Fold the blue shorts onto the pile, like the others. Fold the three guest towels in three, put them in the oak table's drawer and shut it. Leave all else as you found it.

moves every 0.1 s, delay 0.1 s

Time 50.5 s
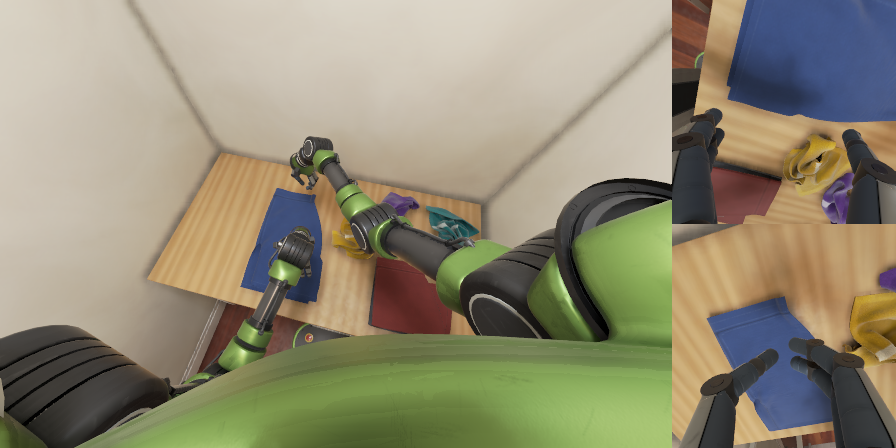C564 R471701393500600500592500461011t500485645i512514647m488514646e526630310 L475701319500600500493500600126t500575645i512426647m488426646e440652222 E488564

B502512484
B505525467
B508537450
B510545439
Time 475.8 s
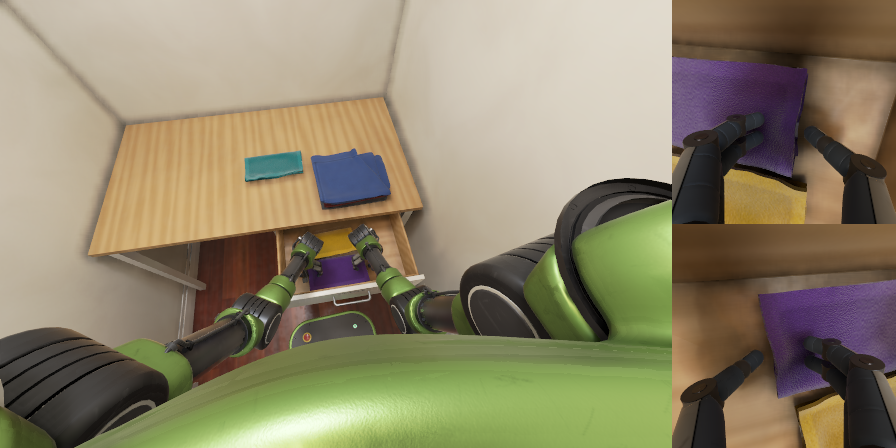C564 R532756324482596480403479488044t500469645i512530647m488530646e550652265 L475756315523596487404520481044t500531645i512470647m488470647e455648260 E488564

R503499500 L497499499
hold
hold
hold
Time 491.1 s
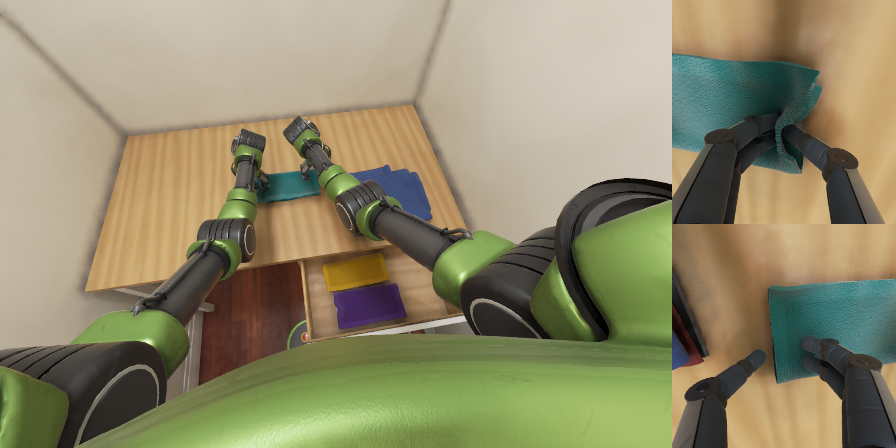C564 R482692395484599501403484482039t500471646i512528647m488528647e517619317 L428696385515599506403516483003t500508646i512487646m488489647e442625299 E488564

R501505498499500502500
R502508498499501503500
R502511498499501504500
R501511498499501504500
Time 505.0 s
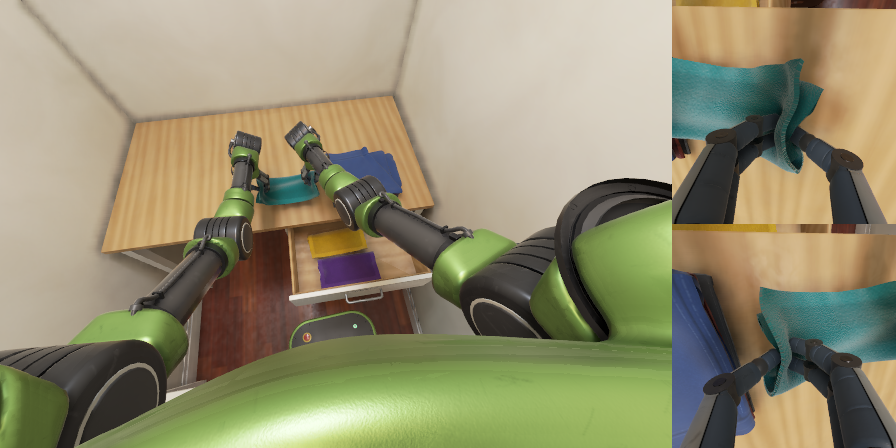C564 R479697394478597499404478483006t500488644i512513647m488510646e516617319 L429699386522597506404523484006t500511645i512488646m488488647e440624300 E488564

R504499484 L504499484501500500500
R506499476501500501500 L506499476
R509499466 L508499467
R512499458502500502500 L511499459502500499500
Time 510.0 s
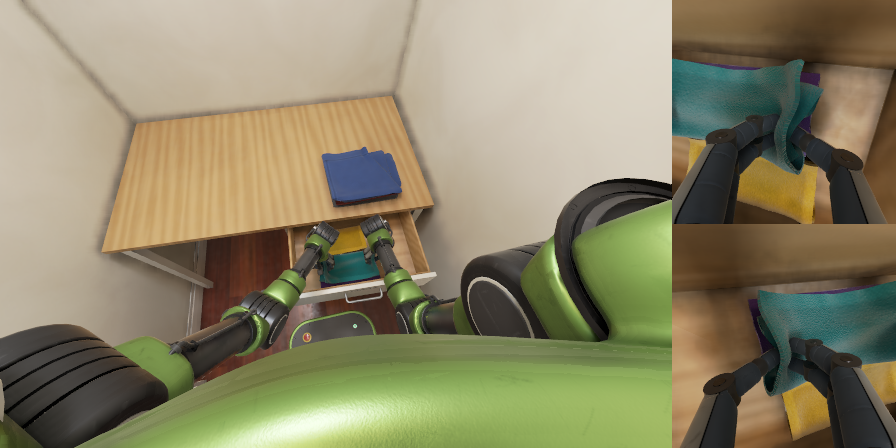C564 R540744327480596479403477489005t500489644i512513647m488510646e552652259 L490743319526596487405523480005t500511645i512488646m488488647e458647260 E488564

R499502499 L500502499
R500504499 L500504499
R500507498 L500506498
R500510498501500500500 L500510497500500501500
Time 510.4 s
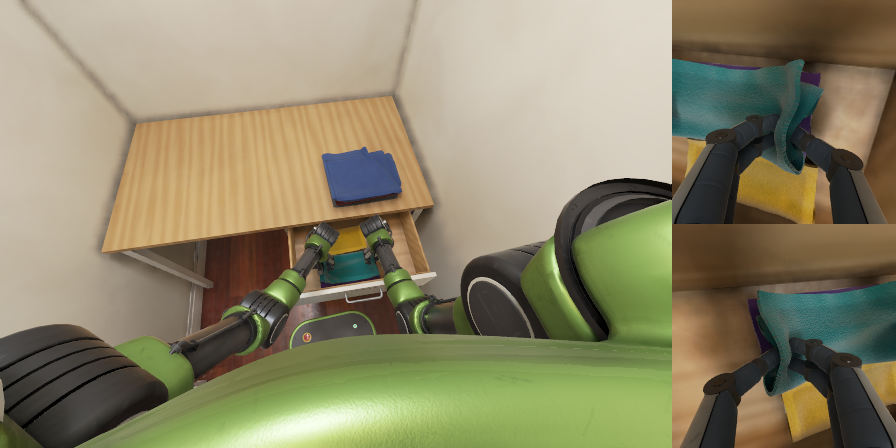C564 R540745327480596479403477489005t500489644i512513647m488510646e552652259 L491745319526596487405523480005t500511645i512488646m488488647e459647261 E488564

R500513497 L500513497
R500514497 L500514497
R500515497 L500515497
R500513497 L500513497
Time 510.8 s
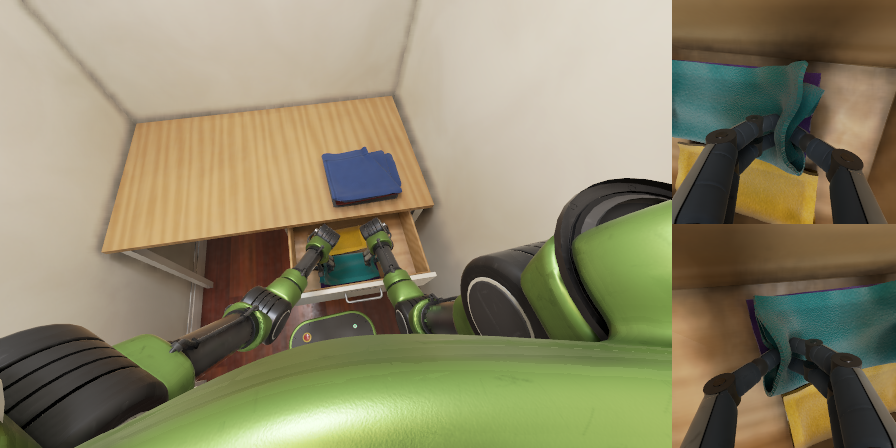C564 R540749326480596480403477489005t500489644i512513647m488510646e552652260 L491748318525596487405522480005t500511645i512488646m488488646e460646263 E488564

R500511498 L500511498
R500508498 L500508498
R500505498501500499500 L500506498
hold
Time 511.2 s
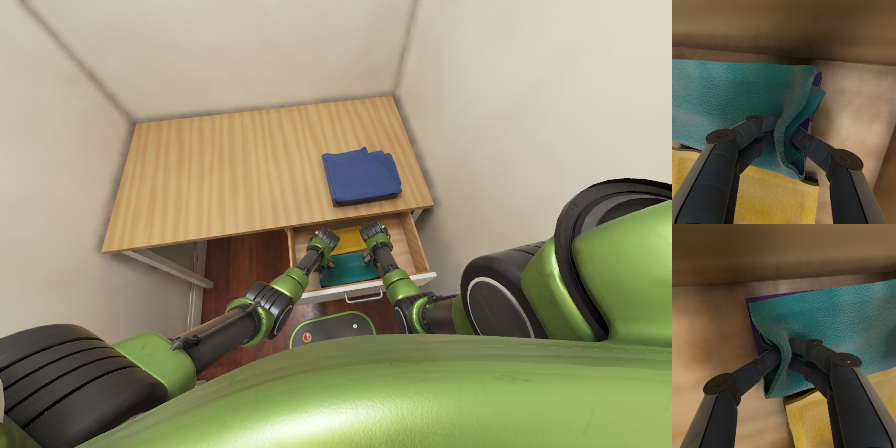C564 R540752326480596480403477489005t500489644i512513647m488510646e551652262 L491752318525596487405522480005t500511645i512488646m488488646e461645265 E488564

R500501499 L500501499501500500500
hold
hold
hold
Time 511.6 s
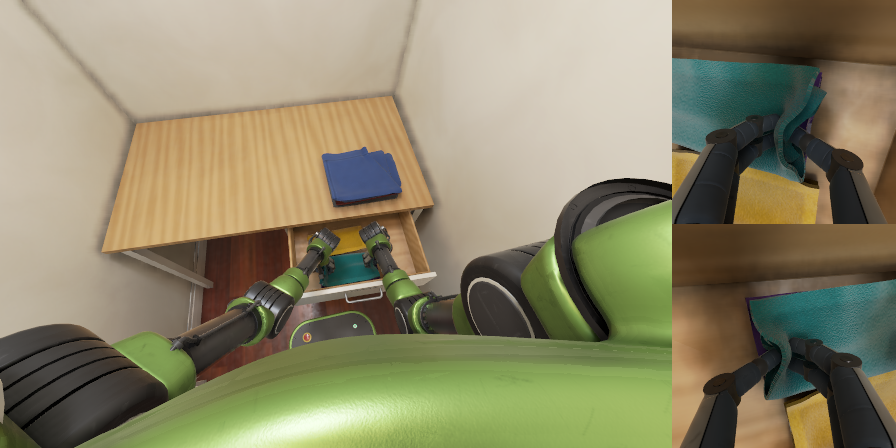C564 R540753326480596481403478488005t500489644i512513647m488510646e551652262 L491753318525596488405522481005t500511645i512488646m488488646e461645266 E488564

hold
hold
hold
L499500499
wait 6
Lm500511496
Rt500505497i500495497m500498498 Lt500494497i500503498m500505498
Rt500491500i500507499m500511500 L499499499t500508500i500491500m500492500
Rt500481501i500516500m500520501 Lt500519500i500482500m500482500
Rt500480501i500518500m500520501 Lt500521501i500482501m500481500
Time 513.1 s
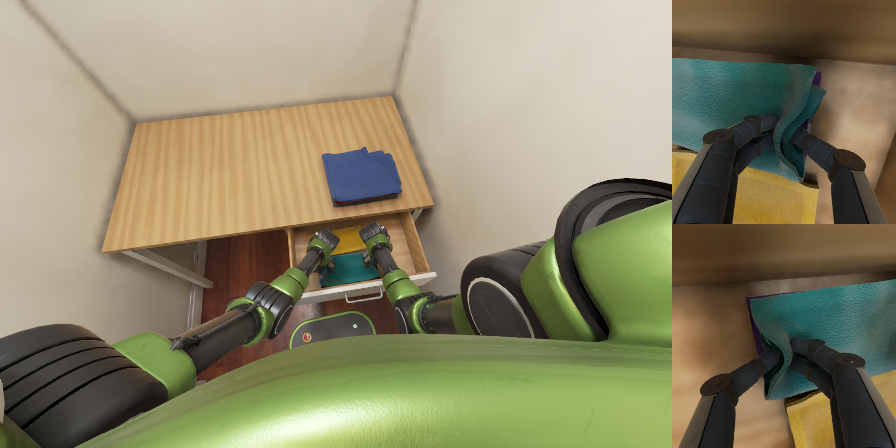C564 R540753326480596481403478488021t500481645i512519646m488518646e551652262 L490753318525596488405522481020t500518645i512481646m488482646e461645265 E488564

R500499499i500513500
Rt500495500i500506500m500506500 Lt500506500m500494500
Li500498500
hold
R501499500 L499499499
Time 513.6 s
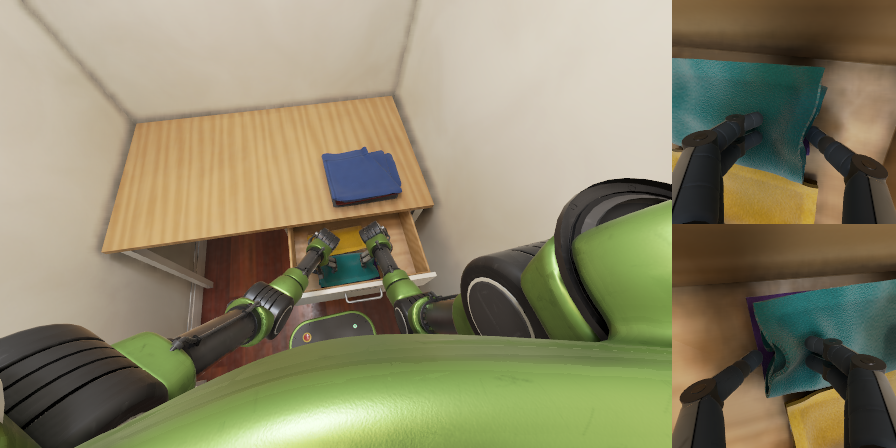C564 R540753326480596481403478488046t500468645i512531647m488531647e551652261 L490753318525596488405522480046t500532645i512469647m488469646e461645265 E488564

R502499500 L498499499
R503499500 L496499499
R504499500 L495499499
R505499500 L494499498
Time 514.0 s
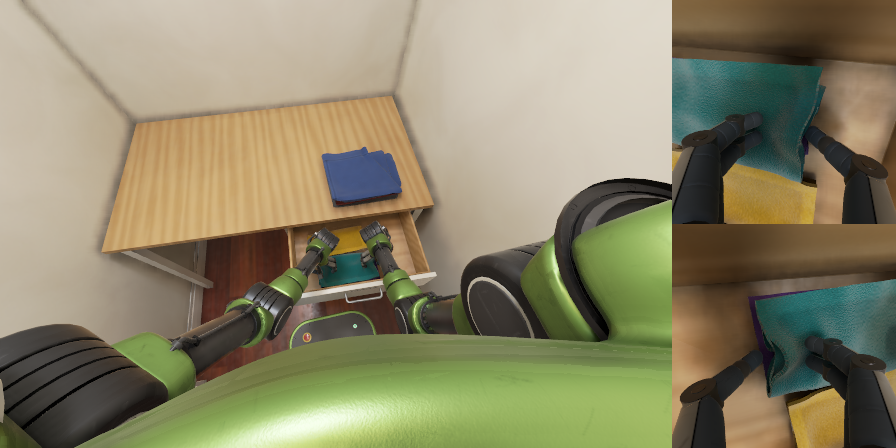C564 R541753326480596481403478488046t500468645i512531647m488531647e551652261 L490753318525596488405522480046t500532645i512469647m488469646e461645265 E488564

R505499500 L494499498
R505499500 L494499498
R505498500 L494498499
R505498500 L494498498
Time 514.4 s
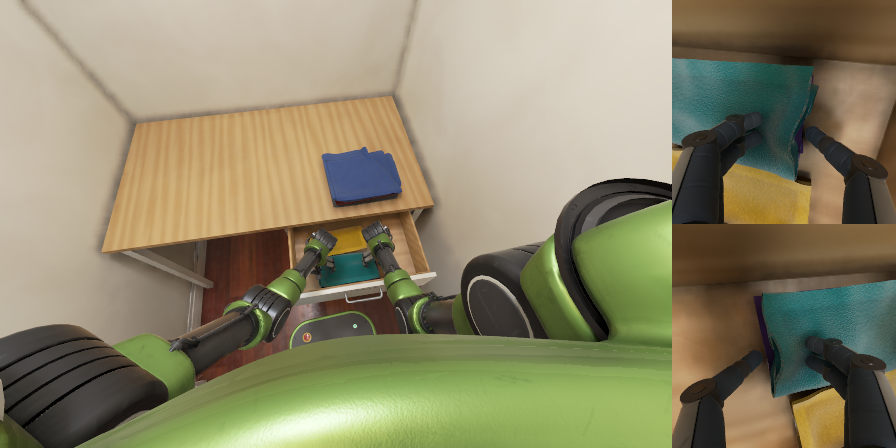C564 R543753326480596481403478488046t500468645i512531647m488531647e552652261 L488752318525596488405523481046t500532645i512469647m488469646e460646264 E488564

R505498500 L494498498
R505499500 L495499498
R504499500 L496499498
R503499499
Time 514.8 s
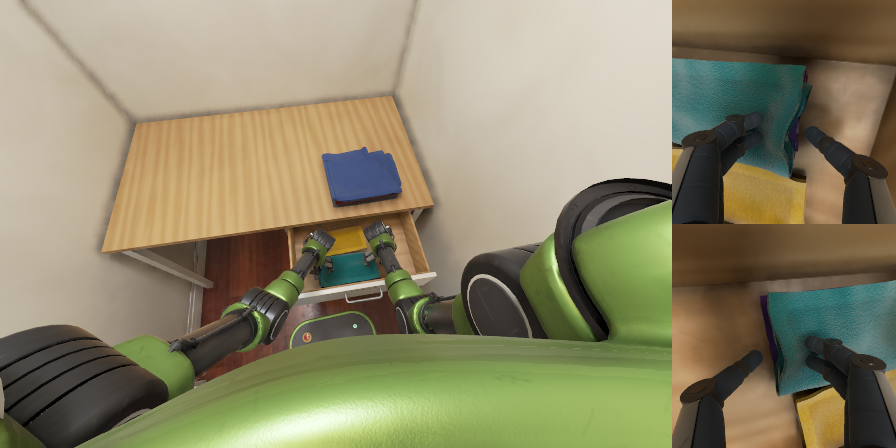C564 R544752327480596481403478488046t500468645i512531647m488531647e552652261 L486752317525596488405523480046t500532645i512469647m488469646e459647262 E488564

R502499499 L498499499
hold
hold
hold
R500496500 L499496499
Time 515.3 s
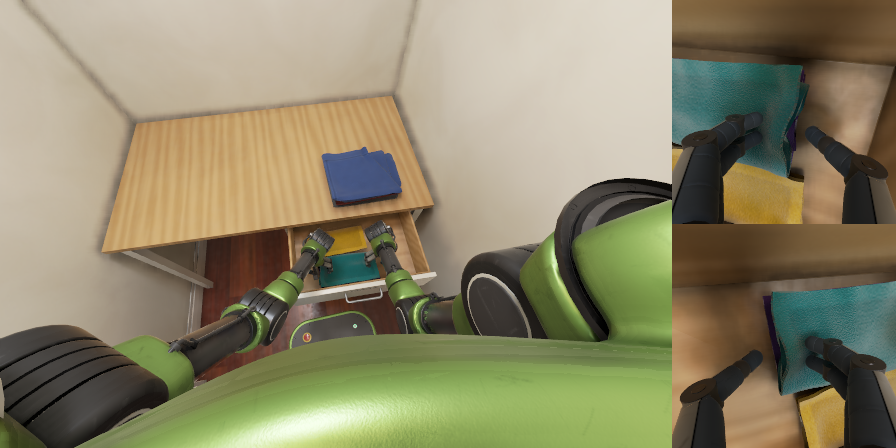C564 R545752327480596481403478488046t500468645i512531647m488531647e552652261 L486752317525596488405522480046t500532645i512469647m488469647e458647262 E488564

R500491500 L499491499
R500482500 L499483499
R499473499 L500474500
R499461500501500501500 L499462500501500500500
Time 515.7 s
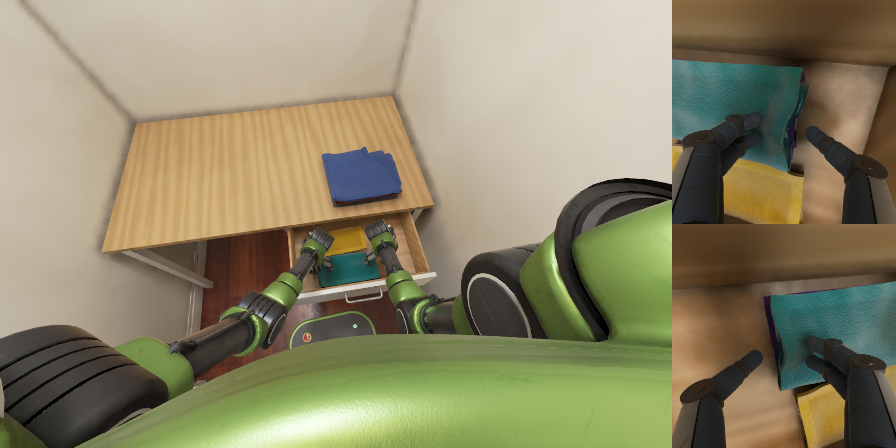C564 R545749327480596481403478488046t500468645i512531647m488531647e552652260 L486749317525596488405522481046t500532645i512469647m488469646e457647260 E488564

R498451501503500501500 L499451501503500500500
R497443503505500502500 L497443502505500500500
R495441503506499502500 L496440503506500500500
R494447503507497502500 L494446503507500500500
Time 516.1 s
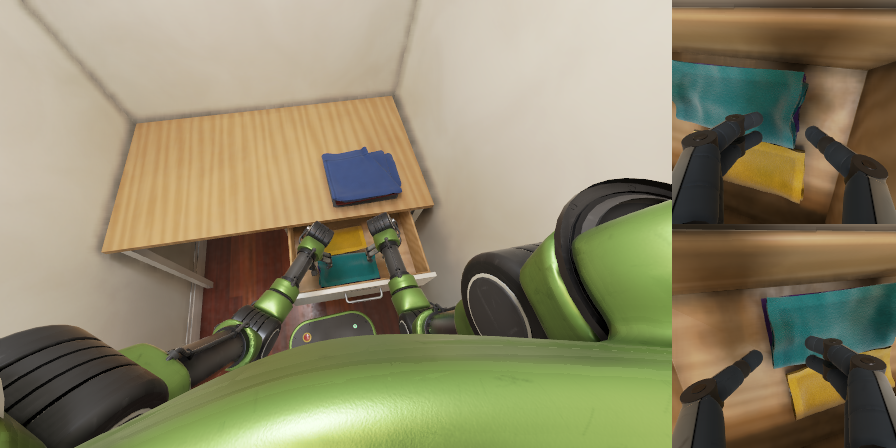C564 R544734328479597484403477488046t500468645i512531647m488531647e553652253 L485734318525596491404523481046t500532645i512469647m488469646e454650253 E488564

R493456502508494500500 L492456503507499501500
R492466500510490498500 L488467502506498501500
R490472498511485495500 L485474501506497501500
R489477496512482494500 L480479500505496502500
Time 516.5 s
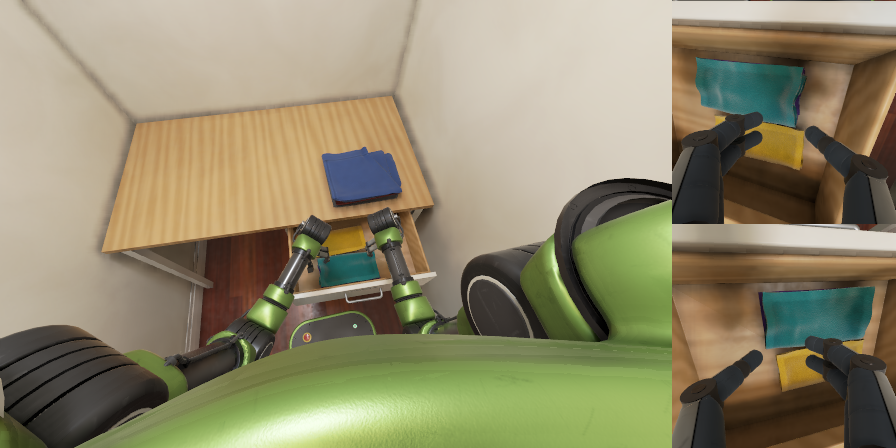C564 R542720329480598492405479479046t500468645i512531647m488531647e555652247 L483720319524597499405524482046t500532645i512469647m488469647e451651246 E488564

R487480495513480493500 L477482499505496502500
R486482495513480492500 L473485497505496502500
R485484494513480492500 L470487497505496502500
R485487494513480492500 L468489496505496502500
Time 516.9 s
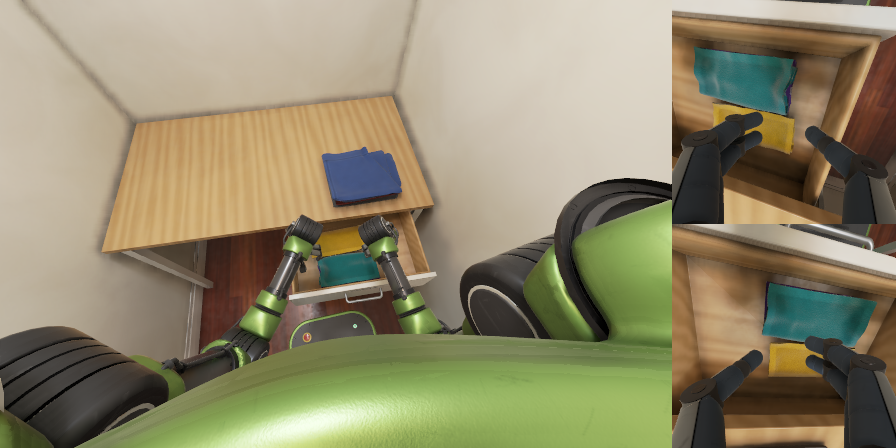C564 R538714328490599503411493454046t500468645i512531647m488531647e560650238 L474714320522597506405523479046t500532645i512469647m488469646e447652240 E488564

R484489493513480493500 L467490495505496503500
R483491493513479493500 L466491494505496503500
R483493493513479493500 L466492494505496503500
R483495493513479492500 L467493494505496502500
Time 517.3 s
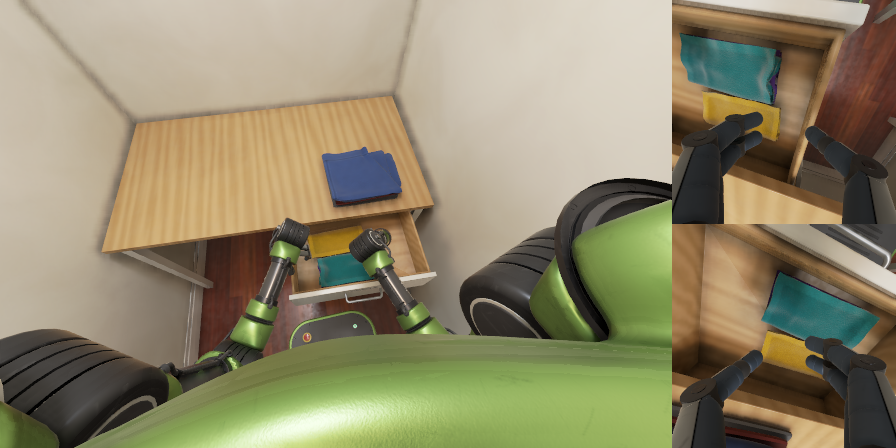C564 R534711327496599514422506438046t500468645i512531647m488531647e565649234 L465712319520597511405522476046t500532645i512469647m488469646e445652235 E488564

R483497492513480492500 L468494494504497502500
R483498492513480492500 L469495494503497501500
R483500491513480493500 L470495494503498501500
R483500490513480493500 L470495494502498501500
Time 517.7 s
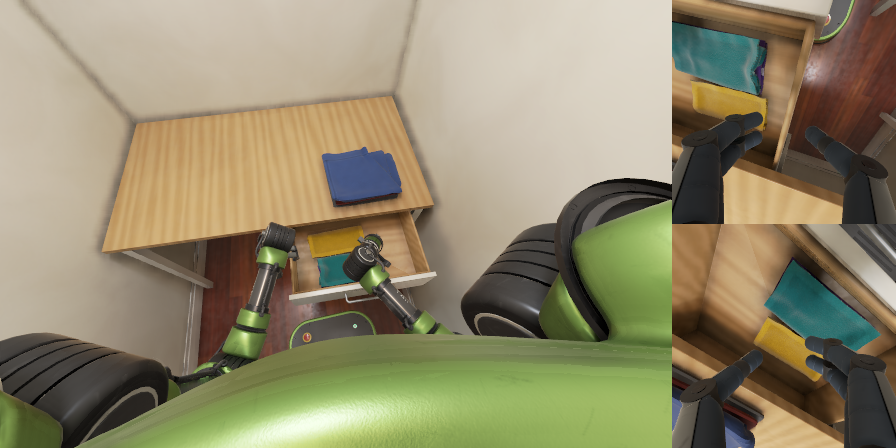C564 R528710325500596528439522424046t500468645i512531647m488531647e573647233 L455710317518597516406522474046t500532645i512469647m488469646e444652229 E488564

R483501489513479493500 L469496494502498501500
R482501488513479493500 L469496494
R482501487513479492500 L468496494502498501500
R482501486513480492500 L468497493
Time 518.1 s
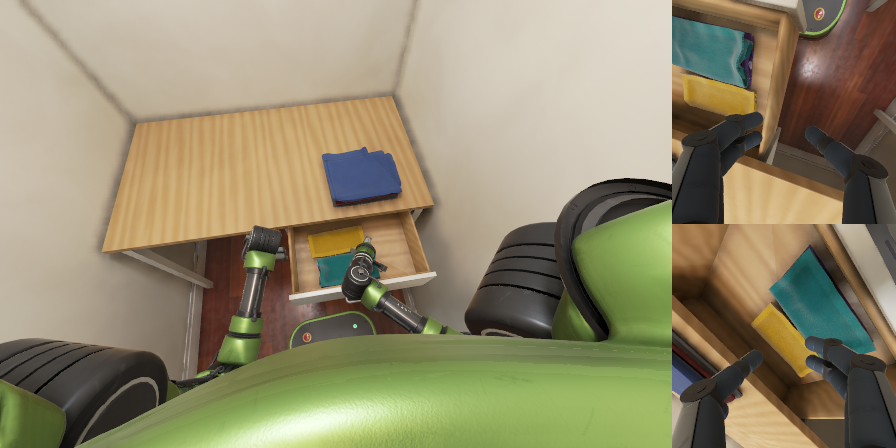C564 R522710322500590543462540417046t500468645i512531647m488531647e583645235 L444709316517597518406522472046t500532645i512469647m488469646e444652224 E488564

R482502484513480492500 L468497493502499502500
R481502484513480493500 L468497493502499502500
R481503483512479493500 L468497493502498502500
R480503483512479493500 L467497493502498501500
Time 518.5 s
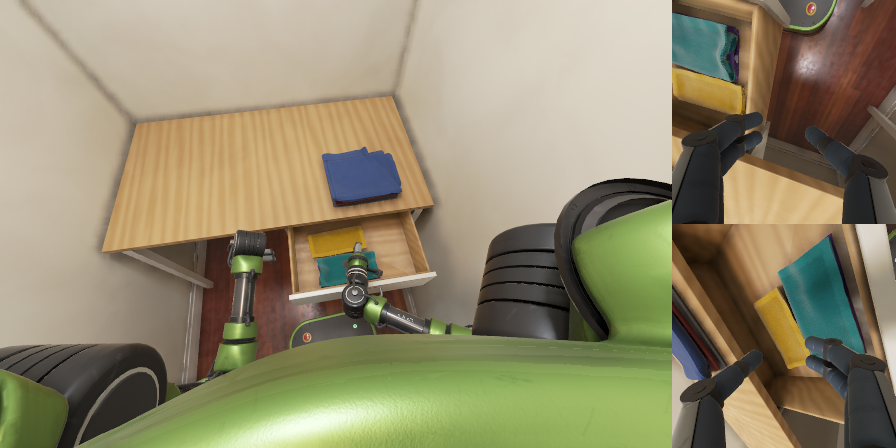C564 R516710317497584555484554417046t500468645i512531647m488531647e590643241 L433708314515597521407521471046t500532645i512469647m488469646e445651221 E488564

R481503483512480492500 L467498492502498501500
R482503485511482493500 L470499493
R485503487509485494500 L475500493501499501500
R489503490507489496500 L482500495
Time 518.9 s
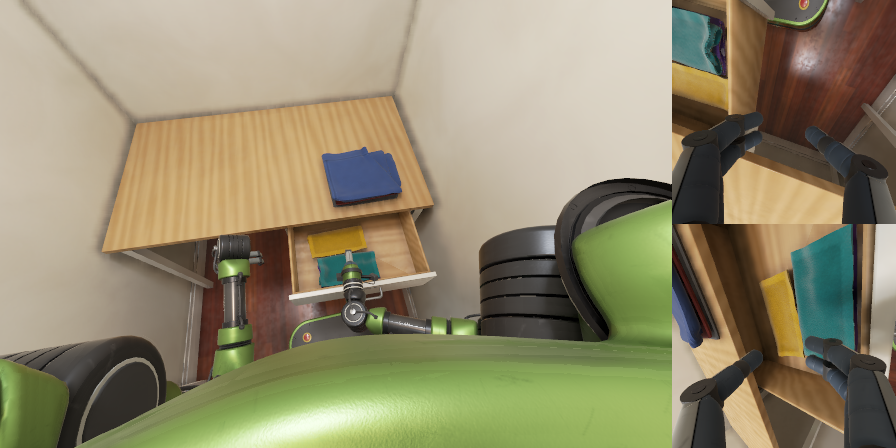C564 R510711313492577564506564423046t500468645i512531647m488531647e592643249 L424707312514596523407521470046t500532645i512469647m488469647e447651220 E488564

R492502493505493498500 L488500496
R496501495503496499500 L493499498
hold
hold
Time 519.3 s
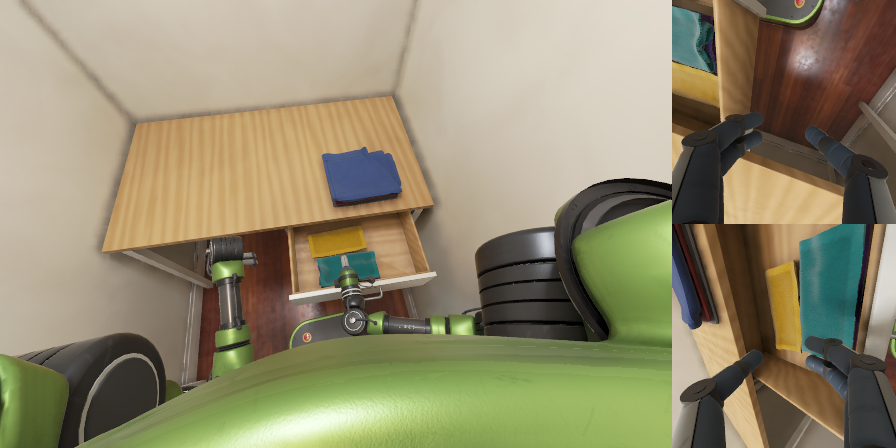C564 R508712311489574566511567427046t500468645i512531647m488531647e593643251 L421707311514596523407521470046t500532645i512469647m488469646e448651220 E488564

R500500499
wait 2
R497500502498500500500t500493500i500507500m500507500
R493500504497500499500
R486500509494500499500
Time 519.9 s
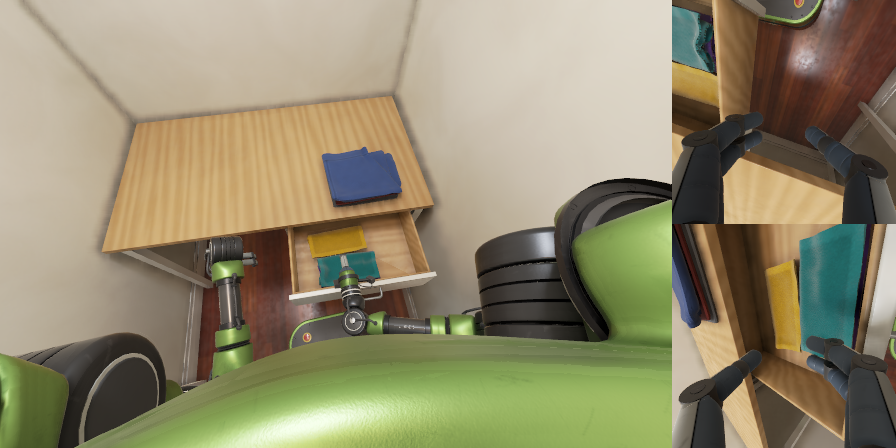C564 R508712311489575565512566426055t500463645i512535647m488536647e592644251 L420707311514596523407520470046t500532645i512469647m488469646e448651220 E488564

R480500513491500498500
R473502519487500498500
R468504523483500497500
R468507524481500497500
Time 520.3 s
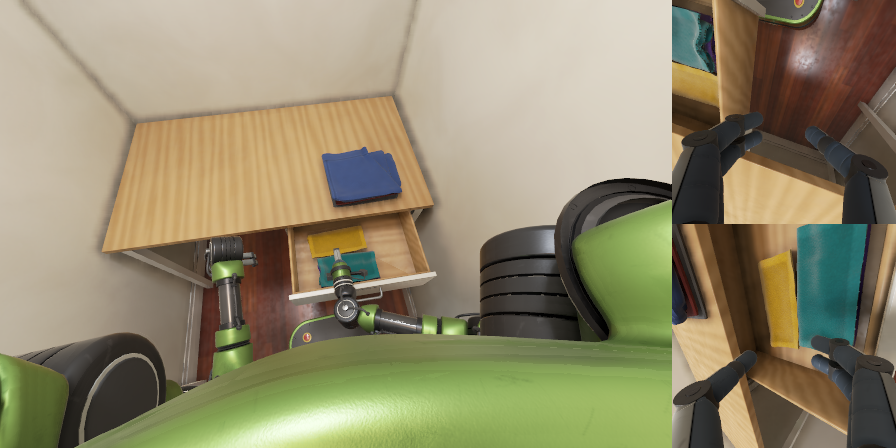C564 R500713316491583555513556418059t500461645i512538647m488538646e584646246 L420707311514596523407520470046t500532645i512469647m488469646e448651220 E488564

R470509523481500497500
R476513520483499498500
R480519518486499498500
R485528515489500499500
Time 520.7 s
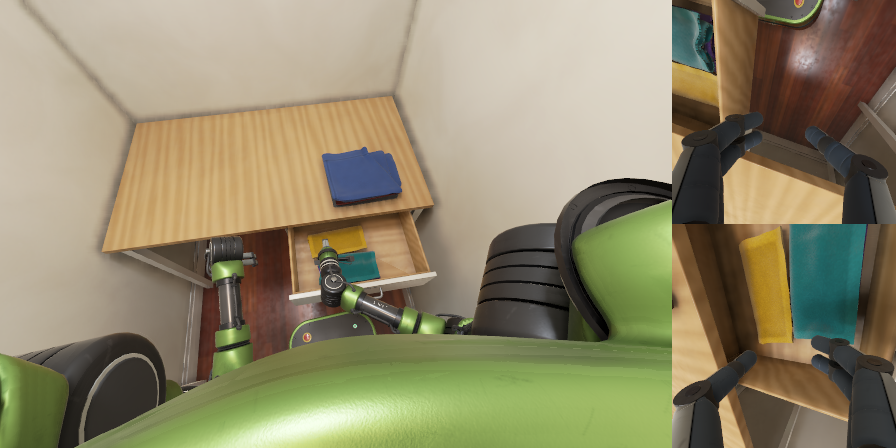C564 R492717323494592538515539409059t500461645i512538647m488538646e572650246 L421707311514596523407520470046t500532645i512469647m488469646e448651220 E488564

R488536513491500499500
R492541509492500499500
R495542506493500499500
R498538502
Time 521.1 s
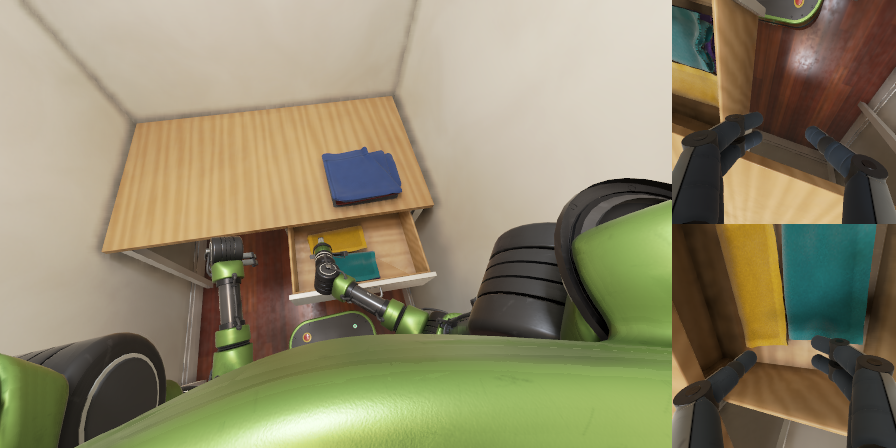C564 R489730326495596529516529406059t500461645i512538647m488538646e563652250 L421707311514596523407520470046t500532645i512469647m488469646e448651219 E488564

R499532501
R500523499
R501515499
R501508499
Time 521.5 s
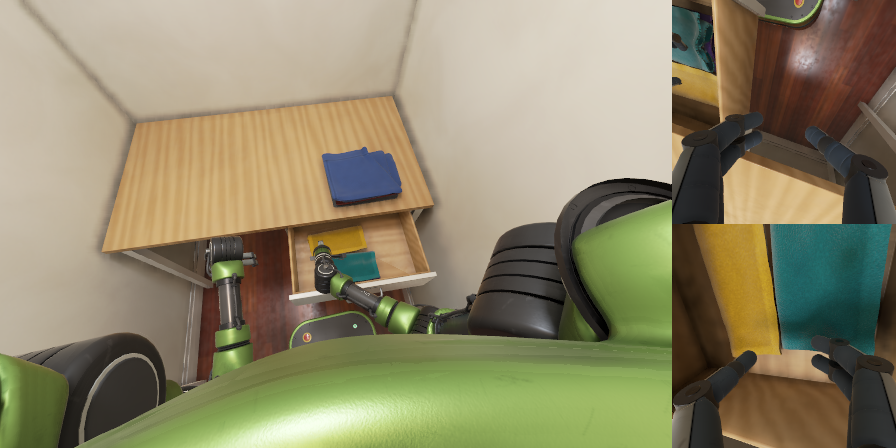C564 R489739326496596527516528405059t500461645i512538647m488538646e559652252 L421707311514596523407520470046t500532645i512469647m488469647e448651219 E488564

hold
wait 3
R500500499
R500501499
R500503499
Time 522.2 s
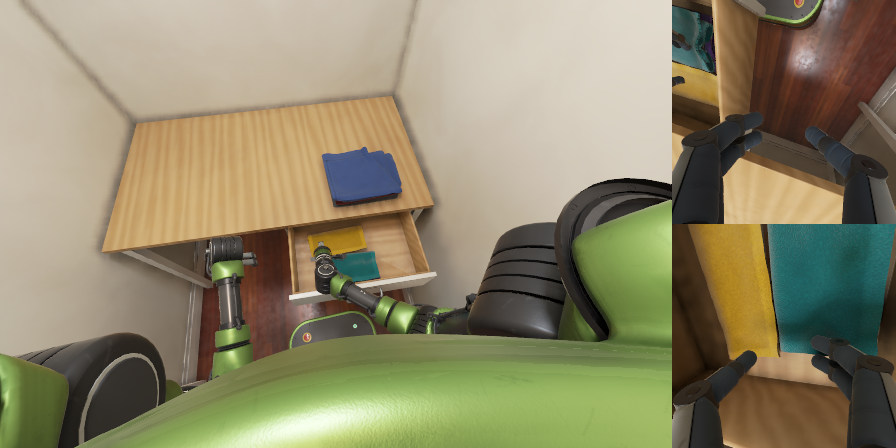C564 R489740326495596527515528405059t500461645i512538647m488538646e559652253 L421707311514596523407520470046t500532645i512469647m488469646e448651219 E488564

R500506500
R500508500
R500511500
R501512499
